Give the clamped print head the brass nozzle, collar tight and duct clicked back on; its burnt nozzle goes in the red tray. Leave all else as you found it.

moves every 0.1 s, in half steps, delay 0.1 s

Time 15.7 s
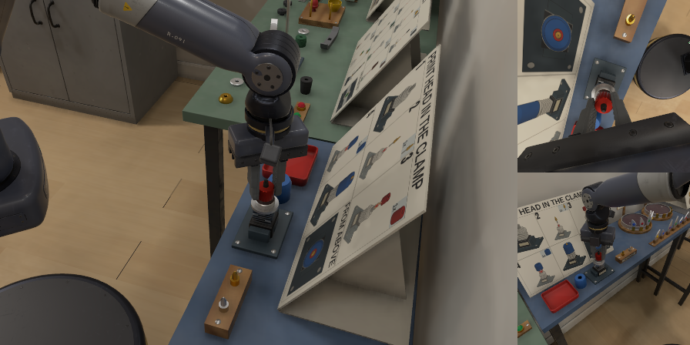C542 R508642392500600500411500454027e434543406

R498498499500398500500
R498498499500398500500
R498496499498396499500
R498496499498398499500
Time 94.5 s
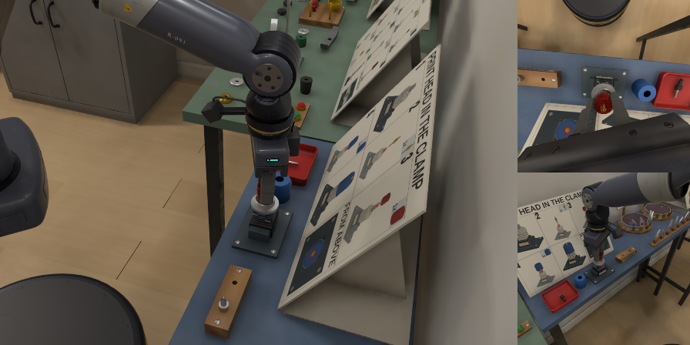C542 R508642392500600500497500600027e434543406

hold
R498498499500500500510
R498498499500500500508
hold
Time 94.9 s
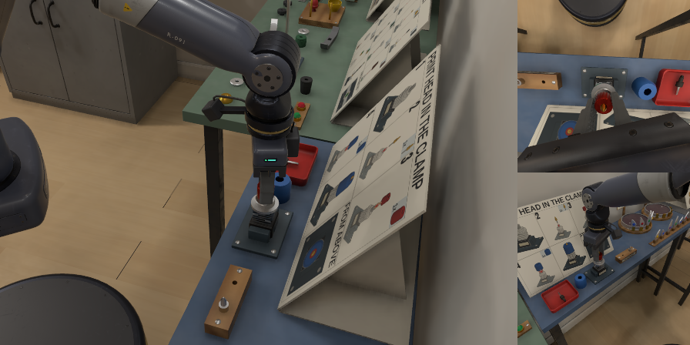C542 R508642391500600500497500600035e434543406

hold
R500500500500474500500
R500500500498430499500
R498500501498400499500
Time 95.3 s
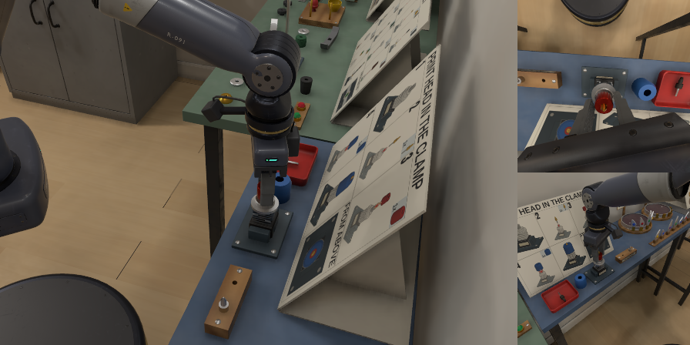C542 R508642391500600500482500598035e435543406

R498498501500390500500
R498498499500390500500
R498498499500390500500
R498498499500388500500
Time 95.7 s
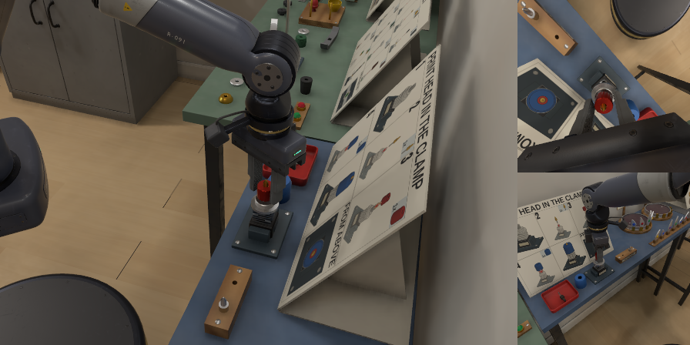C542 R508642391500600500416500554035e434543406

R498498499499388502500
R498500499499390502500
R499500502500390500500
R500498500500388500500
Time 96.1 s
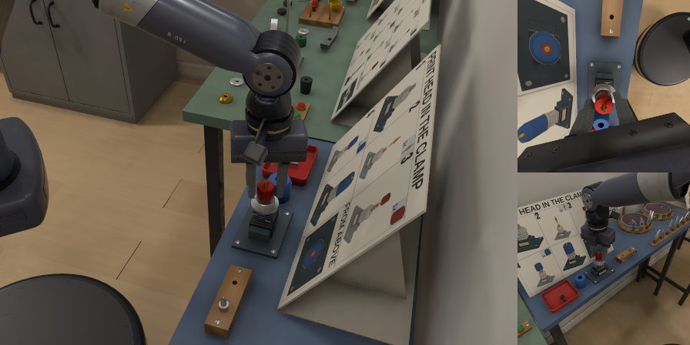C542 R508642391500600500403500475035e434543406

R498498499500388500500
R498500499500386500500
R498500499500388500500
R498498499498390499500
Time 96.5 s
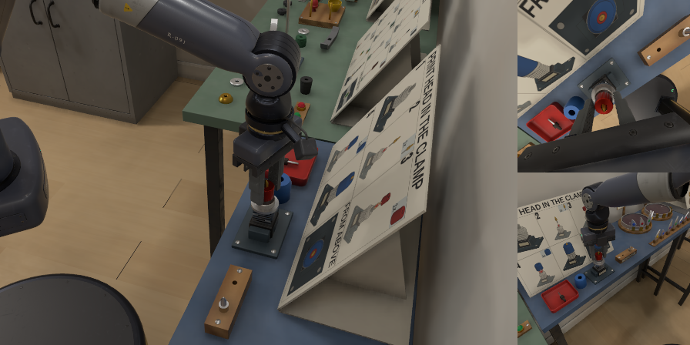C542 R508642391500600500455500411035e434543406

R498498499498388499500
R498498501500388500500
R498498501499388502500
R498498499499388502500
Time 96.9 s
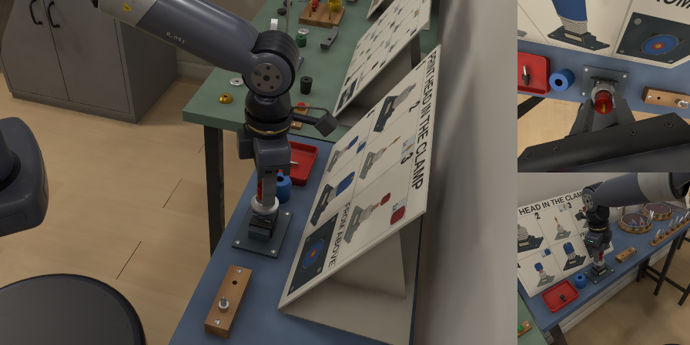C542 R508642392500600500536500407035e434543406

R500500500500390500500
R500500500500388500500
R498498499500388500500
R498498499500390500500
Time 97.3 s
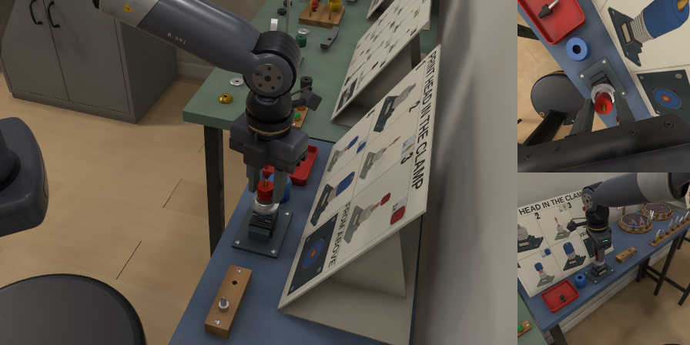C542 R508642392500600500593500464035e435543406

R498498499498388499500
R498500499498388499500
R498500501500388500500
R498498499500390500500
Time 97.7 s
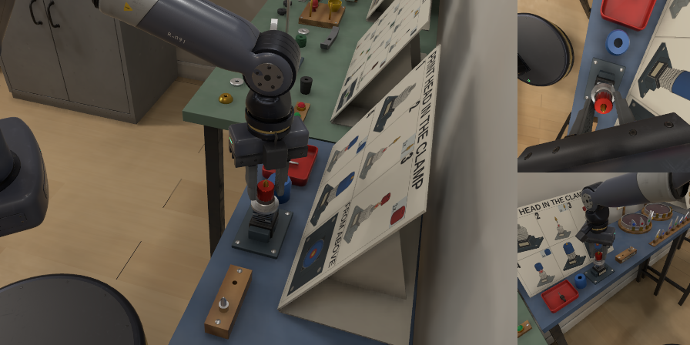C542 R508642391500600500589500546035e434543406

R498498499500390500500
R498498499500414500500
R500500500500458500500
hold
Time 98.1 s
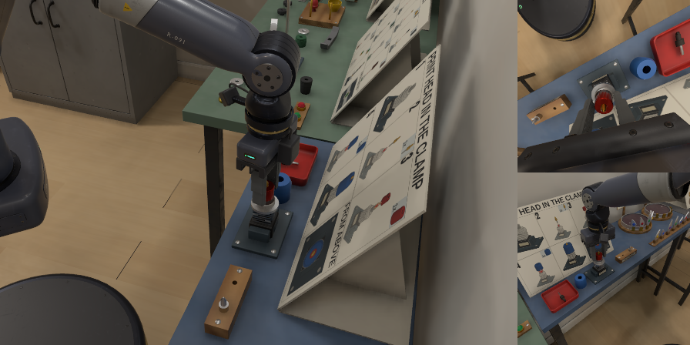C542 R508642391500600500540500592035e434543406

hold
R498498501500502500465
hold
R498498499
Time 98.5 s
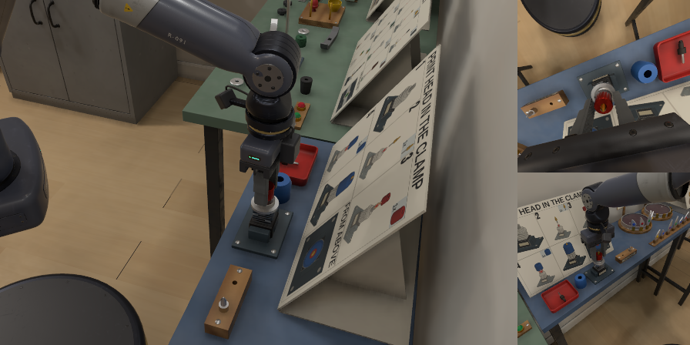C542 R508642391500600500538500592028e435543406

hold
R498498499500524500500
R498498499500568500500
R498498499501598498500
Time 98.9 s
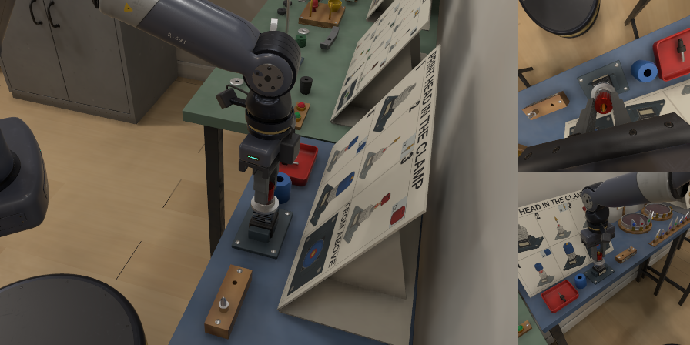C542 R508642391500600500551500586027e435543406

R498498499501606498500
R498498499501610498500
R499498502501612498500
R499498502501608498500
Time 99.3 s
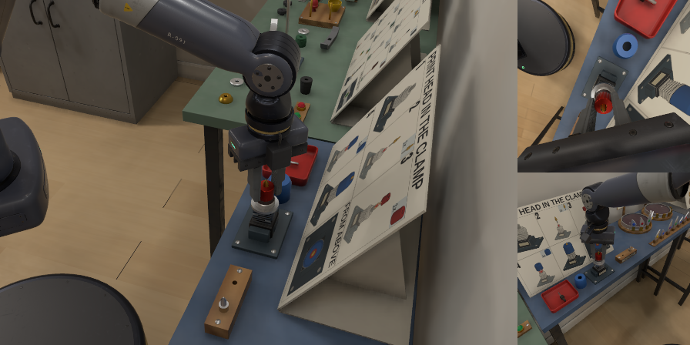C542 R508642391500600500597501523027e435543406

R499498502501610498500
R500498500501610498500
R500498500501608498500
R500498500501610498500
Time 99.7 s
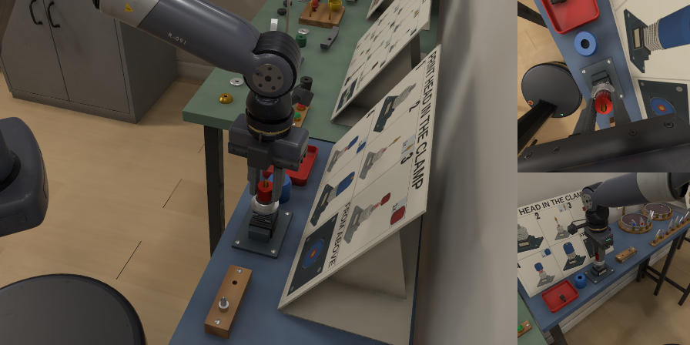C542 R508642391499600500583501445027e435543406

R500498500501610498500
R500498500501608498500
R500498500501610498500
R500498500499610498500
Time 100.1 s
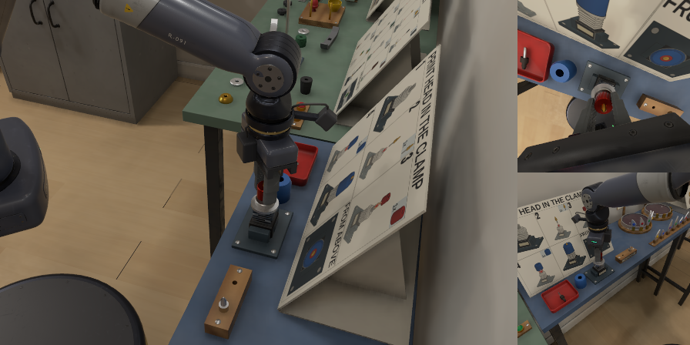C542 R508642392499600500516500401027e435543406

R500498500499610498500
R500498500501610498500
R500498500501608498500
R500498500501608498500
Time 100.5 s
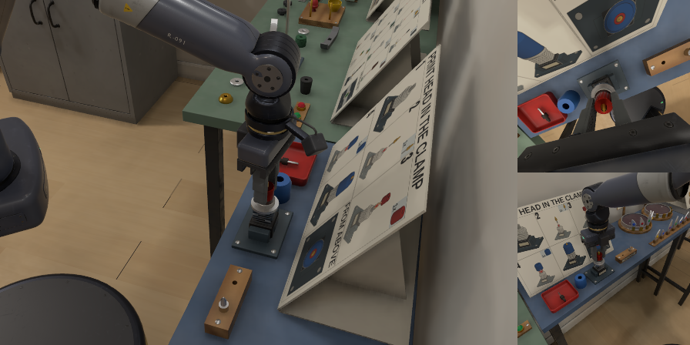C542 R508642392500600500438500421027e435543406

R500498500501610498500
R500498500501610498500
R498498499501610498500
R499498502500588500500
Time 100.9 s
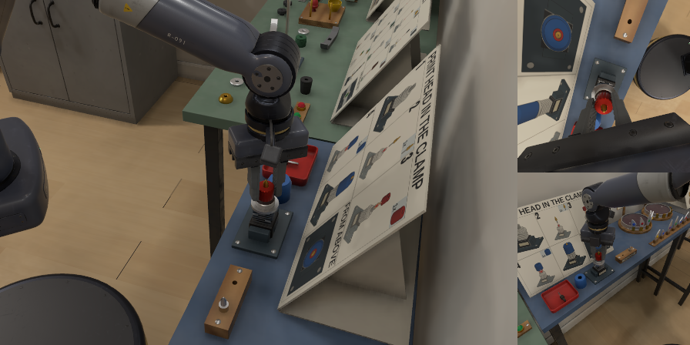C542 R508642391500600500400500490028e434543406

R500498500500546500500
hold
hold
R500500500501500498515
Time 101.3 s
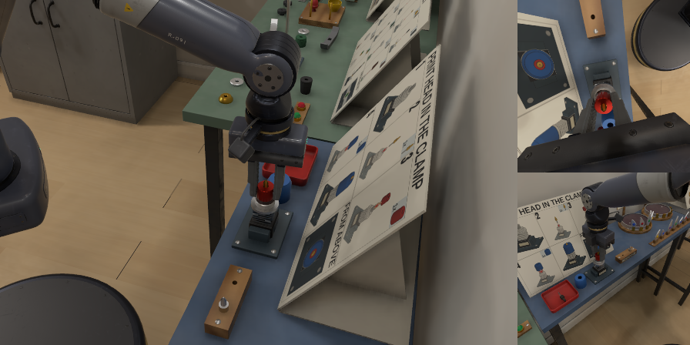C542 R508642392499600500402500520027e435543406

hold
R498500499
hold
hold
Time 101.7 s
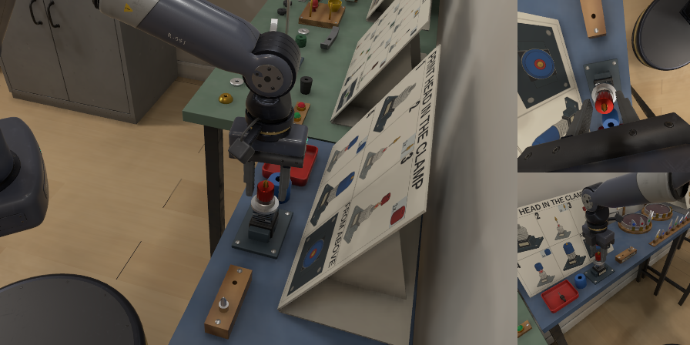C542 R508642391500600500402500520042e434543406

hold
R498472501
R498446501
R499436504
R502446509
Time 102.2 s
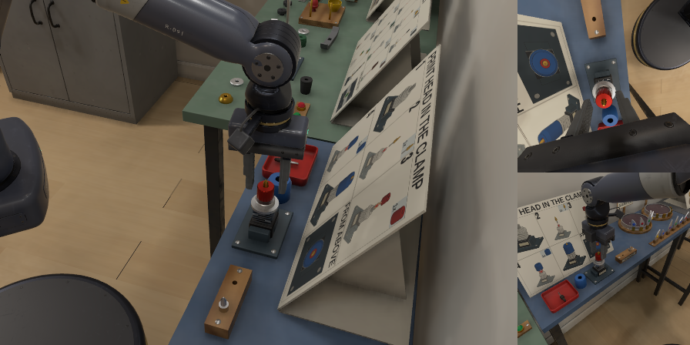C542 R508635392500600500402500520042e431541406

R507470525
R513498541500500500520
R519524562
R523536576
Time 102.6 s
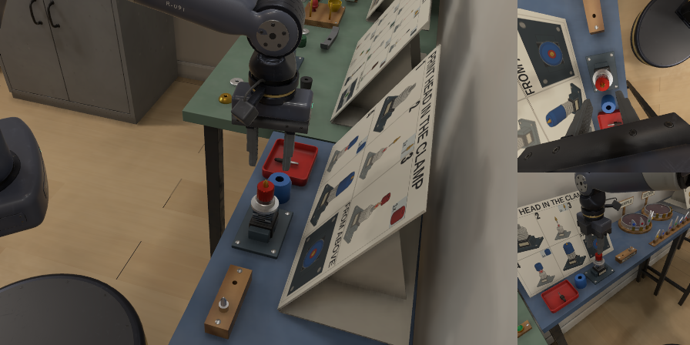C542 R510631398500600500402500520048e433541410

R523546576
R518550560
R510556535
R504554514
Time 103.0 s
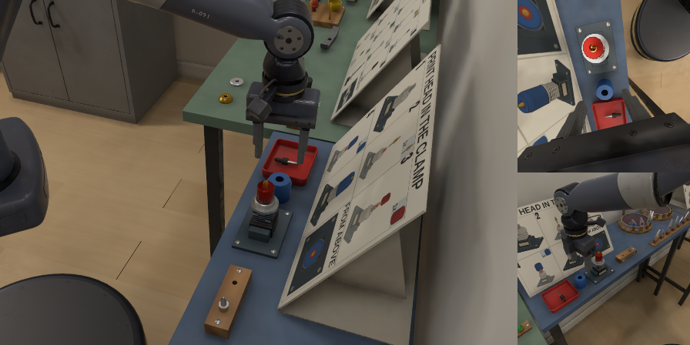C542 R515641413500600499402500520062e439547415

R499534502
R498512499
hold
hold
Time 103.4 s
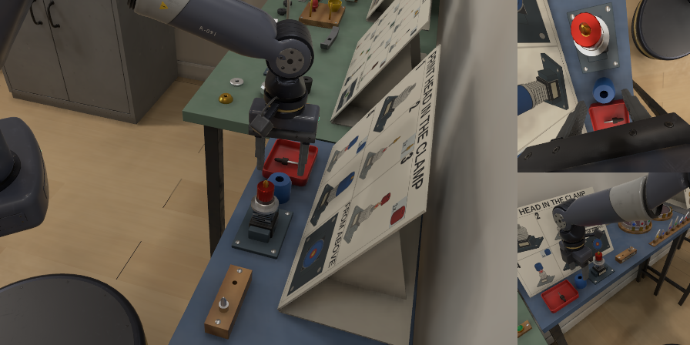C542 R515648414500600500402500520062e441548415

R498526499
R498554499
R498564499
R498556499
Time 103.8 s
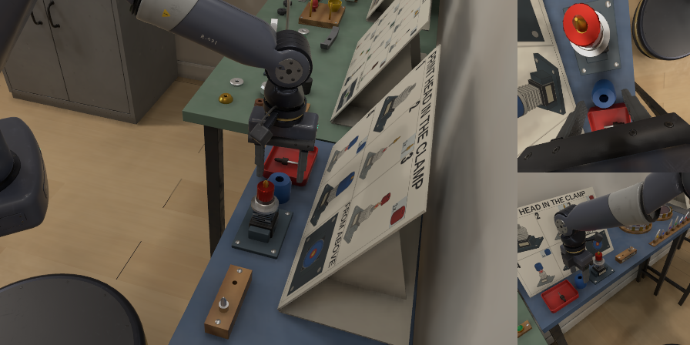C542 R515655414500600500402500520062e444552415

R498532499
R498510499
hold
R498498499500500500460
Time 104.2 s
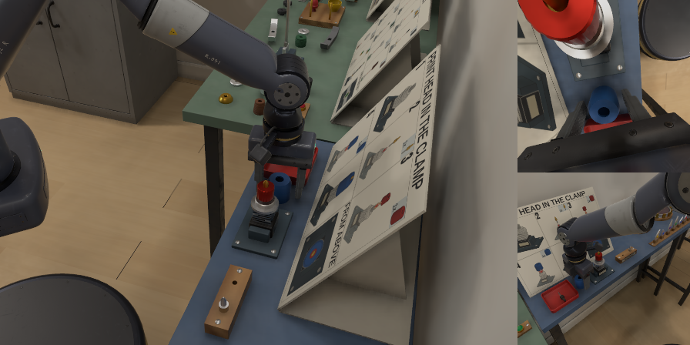C542 R515662414500600500402500520062e446554415

R498498499500500500460
R498498499500500500460
R498498499500500500460
R498498499500500500490
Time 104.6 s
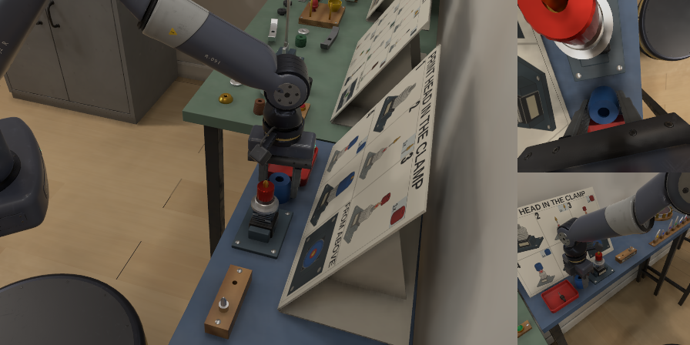C542 R515662414500600500402500520045e446554415

R498498499500500500490
R500498500500500500490
hold
hold
hold
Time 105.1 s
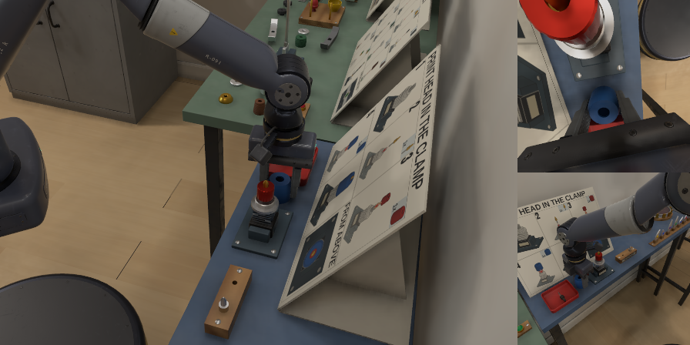C542 R515661414500600500402500520044e446554415

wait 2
R498470499
R496440499
R495414496
R495404490
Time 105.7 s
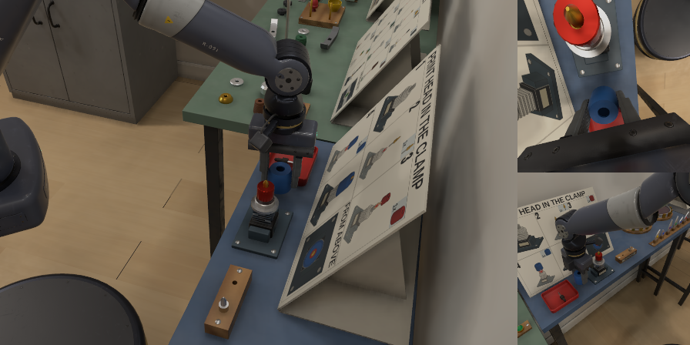C542 R515651413500600500402500520044e442549415

R490404472
R482418451
R475438430
R472458420
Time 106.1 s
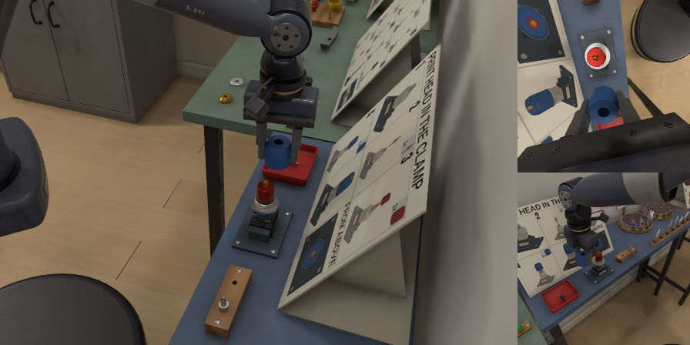C542 R512633404500600500402500520044e434542411

R476474428
R481484446
R488492469
hold
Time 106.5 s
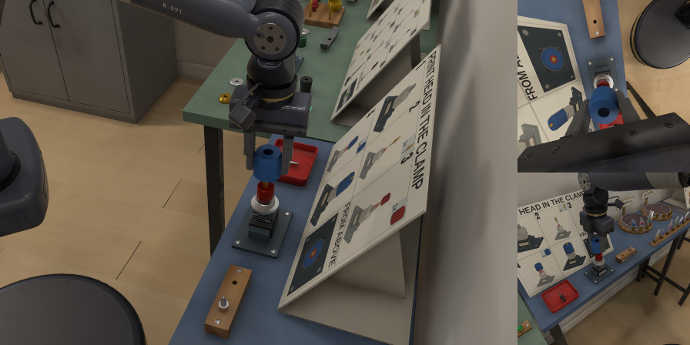C542 R508629392500600500402500520044e430540406

hold
hold
R499518502
R499536502
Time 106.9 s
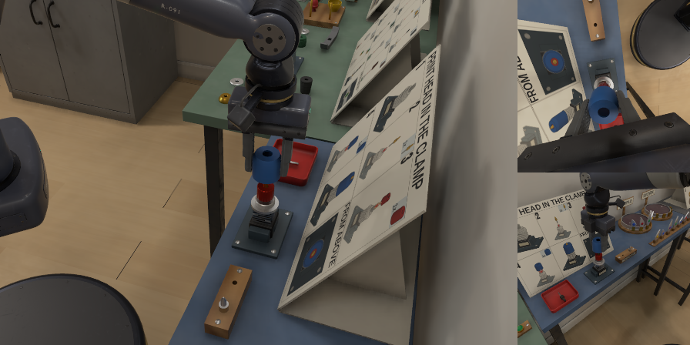C542 R508630392500600500402500520044e431540406

R498546499
R498544499
R498538499
R500530500
